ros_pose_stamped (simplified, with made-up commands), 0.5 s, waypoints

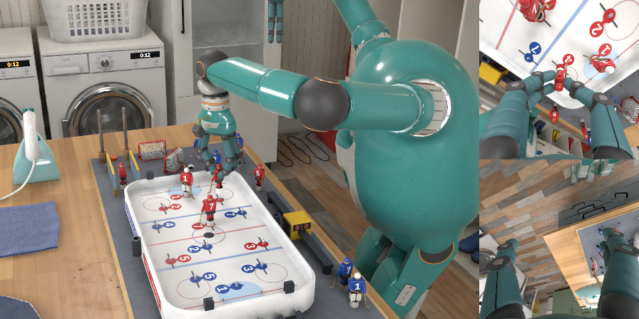R 310 -310 313, 1 0 -100, 0 100 0, 126, tips 0 -75 146, 12 74 147, -12 74 147. L 460 216 128, -4 3 -100, 83 -56 -5, 9, tips 0 14 145, 12 -13 147, -12 -13 146. Base. Camera 441 1407 718, -2 -90 -43, -100 2 1
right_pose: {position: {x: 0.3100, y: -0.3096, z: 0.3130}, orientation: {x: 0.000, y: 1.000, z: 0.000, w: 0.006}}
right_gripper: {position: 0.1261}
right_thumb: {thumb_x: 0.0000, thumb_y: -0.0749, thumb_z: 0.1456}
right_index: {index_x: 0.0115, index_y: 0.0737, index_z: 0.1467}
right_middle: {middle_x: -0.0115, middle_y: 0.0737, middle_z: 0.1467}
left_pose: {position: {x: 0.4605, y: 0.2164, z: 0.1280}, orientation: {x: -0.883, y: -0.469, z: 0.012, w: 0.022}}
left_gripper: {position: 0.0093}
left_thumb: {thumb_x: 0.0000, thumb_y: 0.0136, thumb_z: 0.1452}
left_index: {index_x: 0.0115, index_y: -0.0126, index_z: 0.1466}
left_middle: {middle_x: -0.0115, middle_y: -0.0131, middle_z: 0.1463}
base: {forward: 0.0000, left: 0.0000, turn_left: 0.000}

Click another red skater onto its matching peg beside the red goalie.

right_pose: {position: {x: 0.3098, y: -0.3096, z: 0.3131}, orientation: {x: 0.000, y: 1.000, z: 0.000, w: 0.010}}
left_pose: {position: {x: 0.4604, y: 0.2151, z: 0.1227}, orientation: {x: -0.882, y: -0.471, z: 0.011, w: 0.022}}
left_gripper: {position: 0.0000}
left_thumb: {thumb_x: 0.0000, thumb_y: 0.0035, thumb_z: 0.1412}
left_index: {index_x: 0.0115, index_y: -0.0056, index_z: 0.1441}
left_middle: {middle_x: -0.0115, middle_y: -0.0064, middle_z: 0.1440}
base: {forward: -0.0003, left: 0.0000, turn_left: 0.000}
